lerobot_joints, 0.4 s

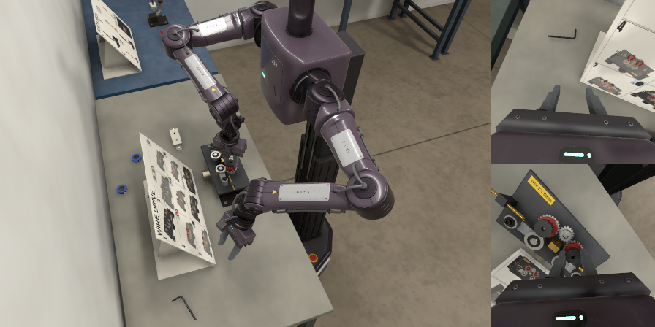R joints 86 6 -110 114 -72 -12 146, 284 19 110, 0 0 -100, -77 64 0, 28. L joints 92 87 -122 126 -44 -35 -50, 408 356 120, 42 11 -90, 25 -97 0, 50. Torso joints 888. Base. Camera 538 904 1224, -21 -60 -77, -94 34 0
{"right_j1.pos": 86.2, "right_j2.pos": 6.3, "right_j3.pos": -110.3, "right_j4.pos": 113.7, "right_j5.pos": -72.4, "right_j6.pos": -11.9, "right_j7.pos": 146.0, "right_grip.pos": 26, "left_j1.pos": 92.1, "left_j2.pos": 87.0, "left_j3.pos": -122.1, "left_j4.pos": 125.5, "left_j5.pos": -44.0, "left_j6.pos": -35.3, "left_j7.pos": -49.9, "left_grip.pos": 45, "t1.pos": 887.8, "forward.pos": 0.0, "left.pos": 0.0, "turn_left.pos": 0.0}

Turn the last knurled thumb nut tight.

{"right_j1.pos": 84.5, "right_j2.pos": 6.8, "right_j3.pos": -109.1, "right_j4.pos": 113.1, "right_j5.pos": -73.9, "right_j6.pos": -12.7, "right_j7.pos": 162.1, "right_grip.pos": 39, "left_j1.pos": 92.0, "left_j2.pos": 86.9, "left_j3.pos": -122.2, "left_j4.pos": 125.4, "left_j5.pos": -43.9, "left_j6.pos": -35.3, "left_j7.pos": -50.0, "left_grip.pos": 45, "t1.pos": 888.3, "forward.pos": 0.1, "left.pos": 0.1, "turn_left.pos": 0.0}
